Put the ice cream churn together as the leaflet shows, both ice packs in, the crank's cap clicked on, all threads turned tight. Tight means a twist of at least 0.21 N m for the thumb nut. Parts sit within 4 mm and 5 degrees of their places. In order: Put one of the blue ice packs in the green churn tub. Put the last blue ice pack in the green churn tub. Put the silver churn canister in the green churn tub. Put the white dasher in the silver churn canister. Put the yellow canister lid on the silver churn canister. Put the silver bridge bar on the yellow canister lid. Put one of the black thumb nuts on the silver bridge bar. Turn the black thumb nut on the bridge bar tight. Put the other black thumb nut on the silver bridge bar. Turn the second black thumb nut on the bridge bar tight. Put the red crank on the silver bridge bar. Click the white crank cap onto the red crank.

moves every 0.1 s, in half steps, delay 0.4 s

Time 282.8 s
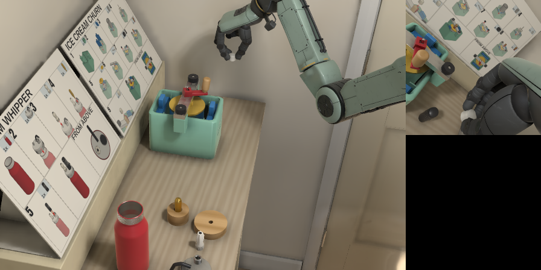C537 R526705617505599516403501525011t520541648i531571650m508571649r487551567e591697545

R431508432500502500500
R437516440
R458526459
R480530479t503527490i498487495m499487494
R492520493t502522492i498489496m499489495r500501500
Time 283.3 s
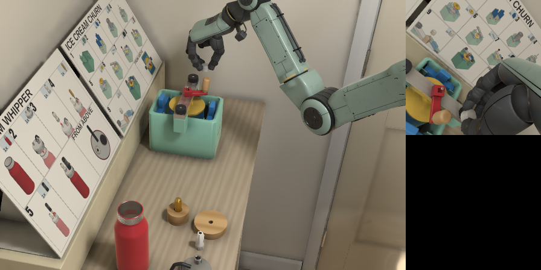C537 R506704597505599516403501526011t520541648i531571650m508571649r487551567e580698535

Rt502521493i498490497m500490496
R500500500
hold
hold
R501506502504500498500
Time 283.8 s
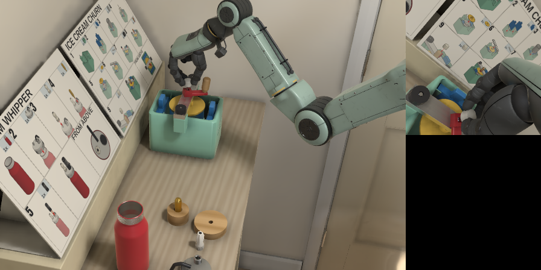C537 R498710589506599516404501526011t520541648i531571650m507571649r487552567e579700530

R501510502505500497500
R500512500503500496500
R499512498
hold
hold
